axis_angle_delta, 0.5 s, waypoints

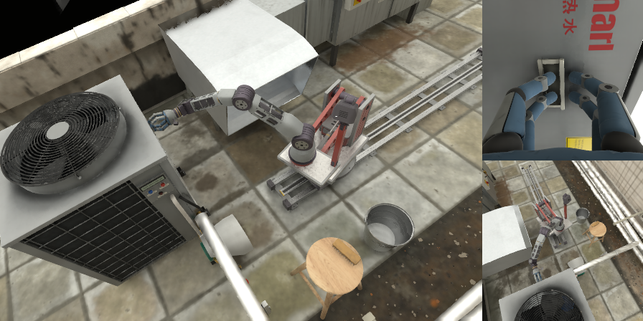R 852 -674 879, 97 -25 1, -1 1 100, 20, tips 18 -18 147, 18 18 146, -18 18 146, -18 -18 146. Base. Camera 1162 576 2033, -33 -47 -82, -68 72 -14

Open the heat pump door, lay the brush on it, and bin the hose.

position: 0.4 -0.1 -0.1; rotation: 0.15 -0.01 -0.99 0.1; gripper: 0.9; thumb: 0.0 0.5 0.0; index: 0.0 -0.5 0.0; middle: 0.0 -0.5 0.0; ring: 0.0 0.4 0.0
base: 0.1 0.0 0.0
